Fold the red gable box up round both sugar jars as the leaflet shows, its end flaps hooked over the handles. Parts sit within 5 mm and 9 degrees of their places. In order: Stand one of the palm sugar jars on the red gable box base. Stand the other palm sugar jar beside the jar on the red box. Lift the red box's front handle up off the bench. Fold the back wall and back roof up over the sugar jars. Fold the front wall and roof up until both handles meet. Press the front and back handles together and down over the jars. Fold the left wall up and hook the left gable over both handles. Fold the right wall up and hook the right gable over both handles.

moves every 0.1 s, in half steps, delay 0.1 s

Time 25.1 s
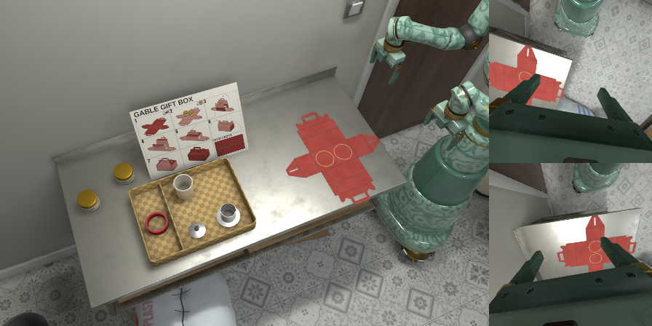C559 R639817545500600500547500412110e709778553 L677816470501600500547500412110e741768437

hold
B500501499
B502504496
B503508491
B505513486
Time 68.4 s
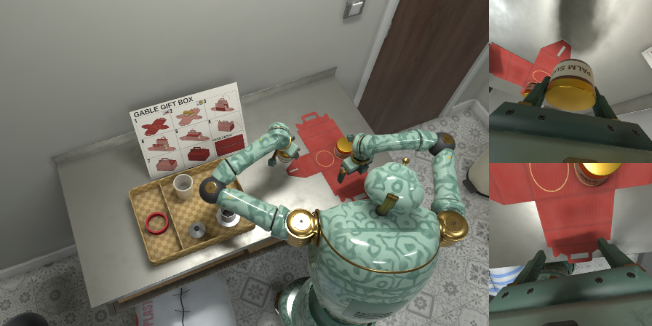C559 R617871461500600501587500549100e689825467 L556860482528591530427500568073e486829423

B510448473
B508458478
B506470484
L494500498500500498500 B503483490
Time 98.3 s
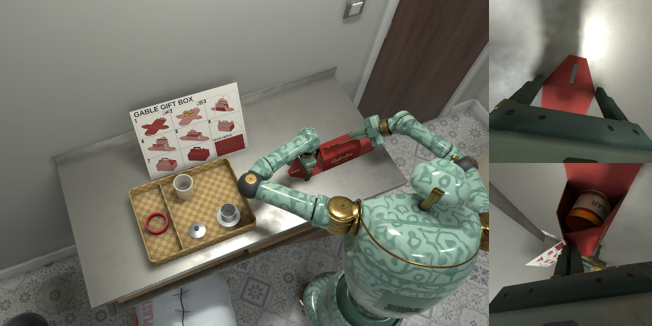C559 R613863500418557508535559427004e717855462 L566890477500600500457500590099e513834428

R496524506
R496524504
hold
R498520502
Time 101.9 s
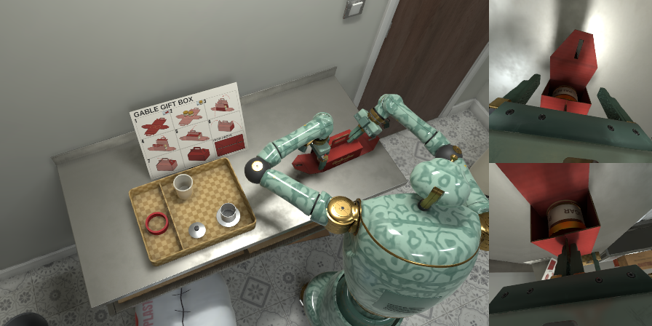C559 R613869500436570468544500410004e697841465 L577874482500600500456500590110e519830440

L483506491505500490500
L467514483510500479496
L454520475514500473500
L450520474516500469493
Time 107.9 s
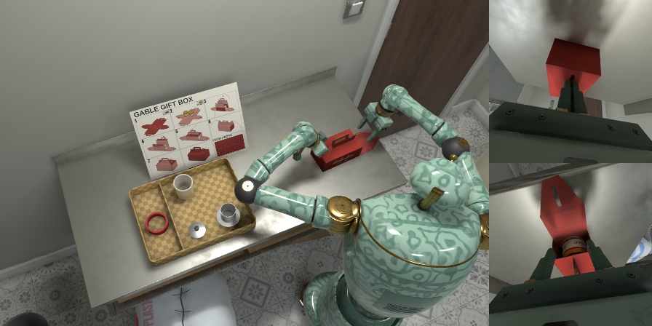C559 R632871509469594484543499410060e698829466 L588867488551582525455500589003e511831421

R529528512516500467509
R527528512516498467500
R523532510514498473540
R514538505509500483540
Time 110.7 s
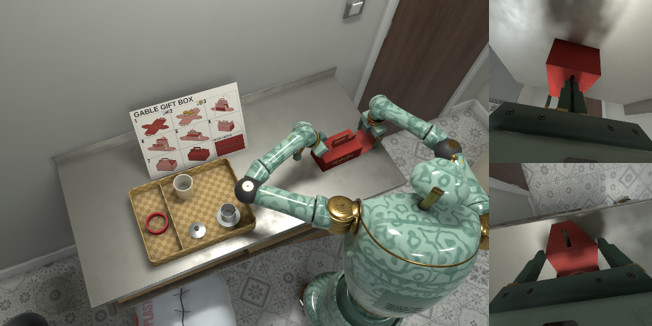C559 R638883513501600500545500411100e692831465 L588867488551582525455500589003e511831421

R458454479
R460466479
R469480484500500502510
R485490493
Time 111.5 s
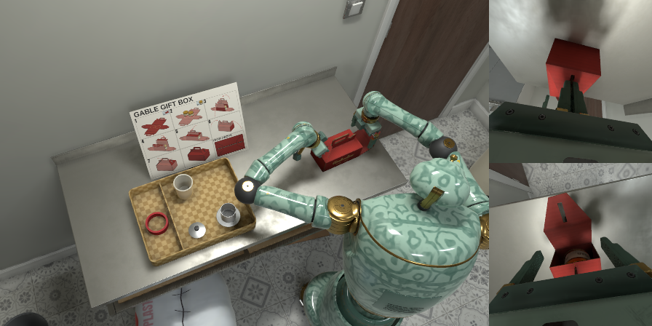C559 R629874508500600500545500411110e684825463 L588867488551582525455500589003e511831421

R542516521488500525496e561520515
R550520524486500529500e567526513
R552520524484500531494
R552520524483500533500
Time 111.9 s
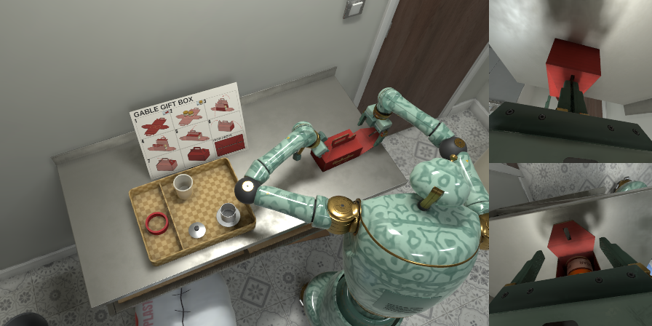C559 R638878513482598491545500411100e696829465 L588867488551582525455500590003e511831421

R548524524483500533473
R546528523484500533500
R539526517484500529477
R533524516486500525500
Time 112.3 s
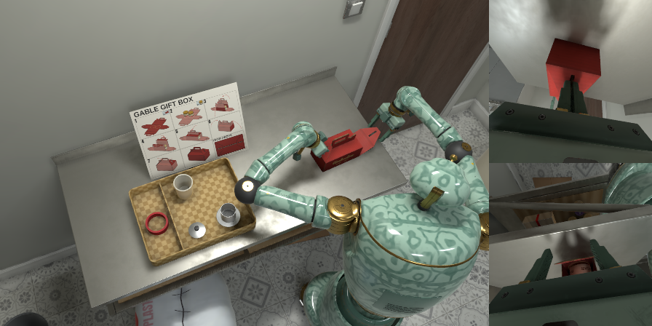C559 R649883518459589479545500411058e704837466 L588867488551582525455500590003e511831421

R519516509491500519500
R510508503
hold
R500500500500500500500
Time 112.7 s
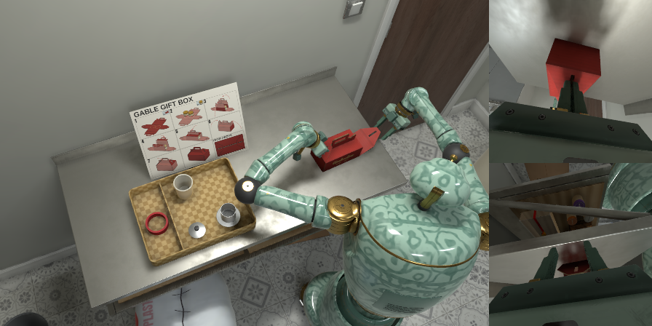C559 R653886520449582474545500411050e703840466 L588867488551582525455500590003e511831421

R500498500500500500464
hold
hold
hold
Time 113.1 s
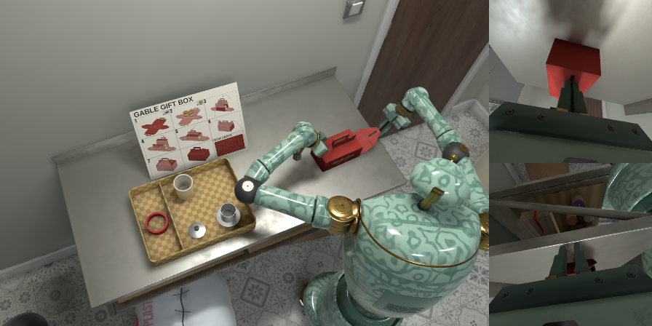C559 R653886520449582474545500411014e703840466 L588867488551582525455500590003e511831421

R490490495
R475474486
R462452481
R458434479
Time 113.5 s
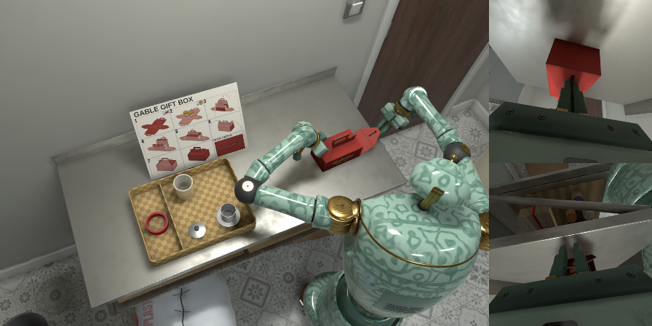C559 R649882518449582474545500411014e704840466 L588867488551582525455500590003e511831421

R448426474
R437434467
R431446463e482472501
R431462463e478476500
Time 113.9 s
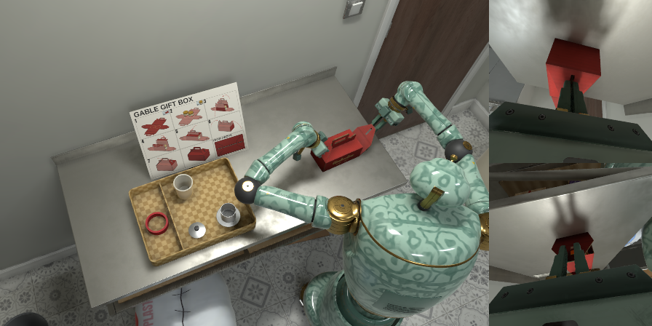C559 R637868513449582474545500411014e703834466 L588867488551582525455500590003e511831421

R437478469
R446488474
R458498477
R469506482
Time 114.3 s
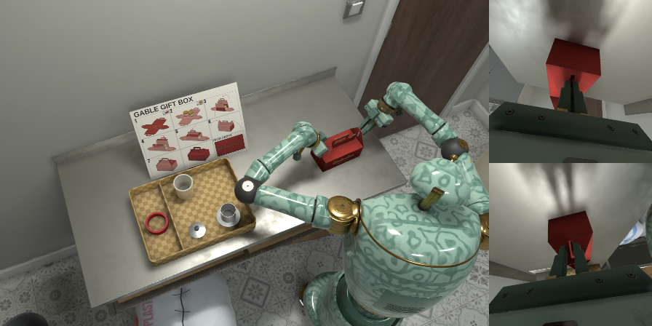C559 R625863506449582474545500411014e698831466 L588867488551582525455500590003e511831421

R475510488
R479510490
R485510491
R487510493
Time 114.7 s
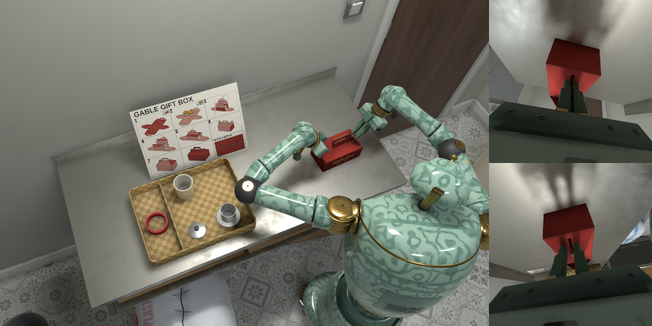C559 R620866504449582474545500411014e696832465 L588867488551582525455500590003e511831421

R489510493
hold
hold
hold
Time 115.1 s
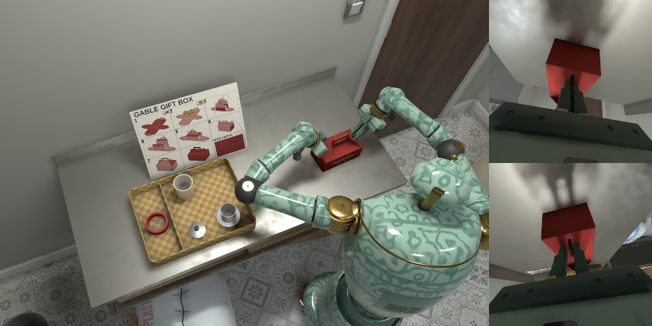C559 R619867503449582474545500411014e695833465 L588867488551582525455500590003e511831421

L500502500500502500510
L500502500500502500507
hold
hold
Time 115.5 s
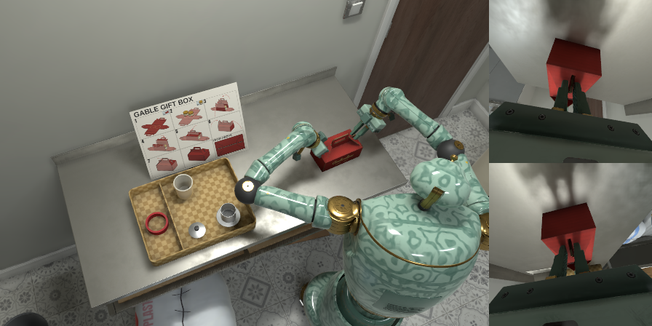C559 R619867503449582474545500411014e695833465 L588867488552582525456500590010e511831421

R502492500 L496490496502500500503
R510476503 L487474493
R523454510500500500526 L477454488500500500528
R531434516 L471434482
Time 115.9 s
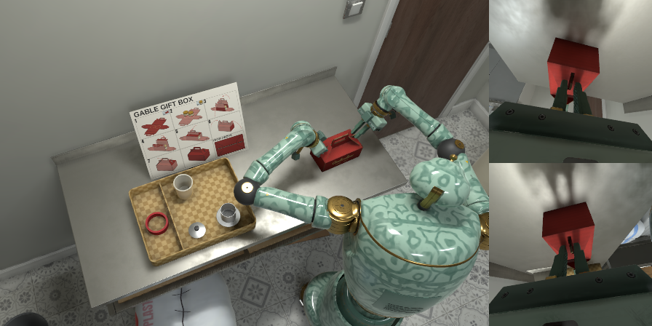C559 R620864504449582474545500411015e695832465 L586864487552582525456500590028e511831420

R531424516500500500538 L469424482500500500527
R527424512 L473426486
R521436508500500500513 L479436490500500500514
R514452505 L485452493
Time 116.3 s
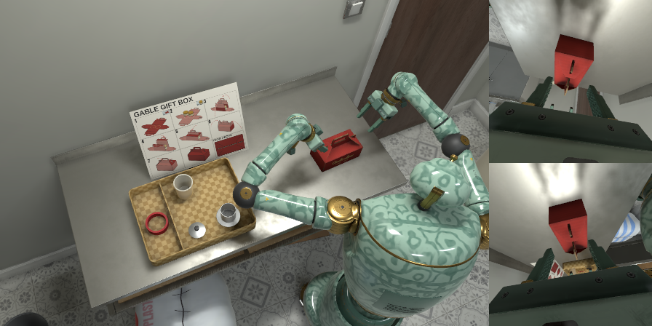C559 R626848507449582474545500411079e695823465 L580849484552582526456500590079e510828416

R508470503e488488497 L492470495
Re490500499 L498486496
hold
hold
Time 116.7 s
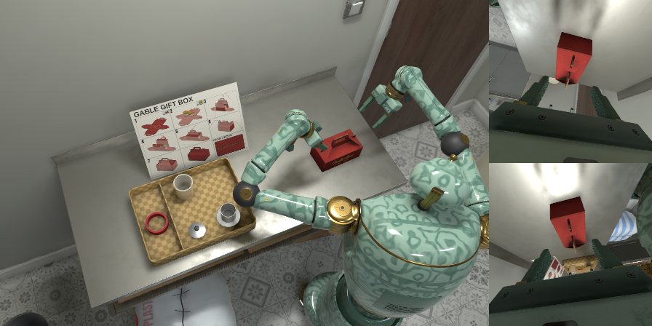C559 R628843508449582474545500411080e693819464 L579843483552582525456500590080e510828416

R502498498
L500500500
hold
L500500500
hold
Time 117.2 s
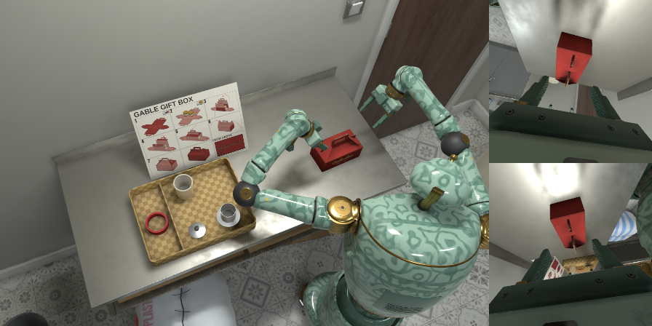C559 R628843508449582474545500411080e693819464 L579843483552582525456500590080e510828417

hold
hold
hold
hold
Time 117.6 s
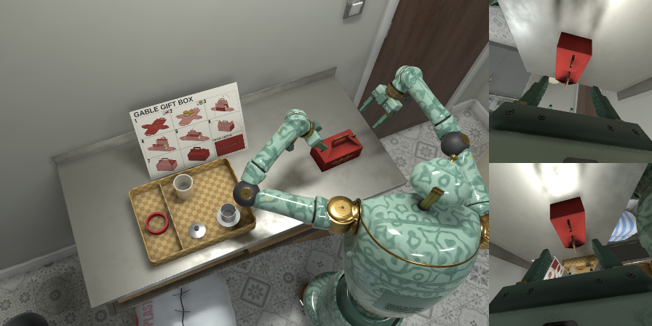C559 R628843508449582474545500411080e693819464 L579844483552582525456500590080e510828417

hold
hold
hold
hold
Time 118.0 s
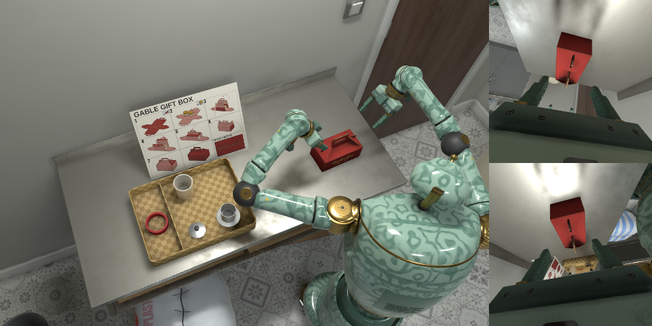C559 R628843508449582474545500411080e693819464 L579844483552582525456500590080e510828417

done
